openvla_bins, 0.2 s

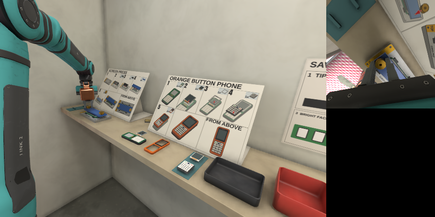R -455 -16 918, -5 96 28, 90 -8 43, 26. Camera 319, 5 -96 -28

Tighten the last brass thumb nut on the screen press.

128 128 128 128 128 128 48
